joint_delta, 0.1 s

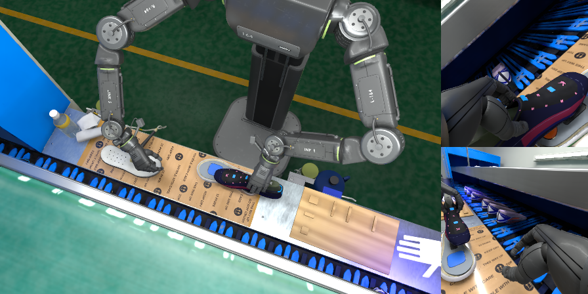R joints 70 46 -114 65 -8 40 111, 522 -208 151, -29 50 -82, 78 62 10, 12, tips 13 22 105, 13 57 105, 6 36 62, -8 33 55, -18 32 50. L joints 67 40 -116 113 11 -61 108, 438 112 124, 0 -9 -100, -100 1 0, 28, tips 13 -18 104, 18 -59 105, 3 -59 105, -11 -57 102, -23 -55 92. Torso joints 853. Base. Camera 753 157 1252, -32 -17 -93, -42 91 -2

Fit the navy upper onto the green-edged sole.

R499501501501500500499501t500500500i500500500m500500500r500500500l500500500 L481391525472528424517485t500475493i499513496m500508497r500502500l501501500 B500500500
